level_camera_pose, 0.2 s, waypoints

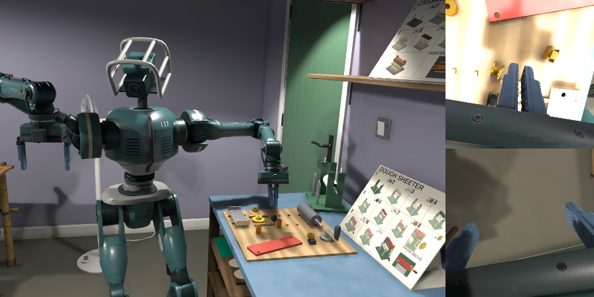R -500 307 1006, -1 100 0, 99 1 11, 110. L 213 511 1292, 4 95 -31, -99 1 -11, 6. Base. Camera 630, 1 23 97, 100 -4 0
R375577501499600500599501511110 L553628573504595469401501489006 B500500500

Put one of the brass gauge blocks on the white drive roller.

L552626572503595469400501491036
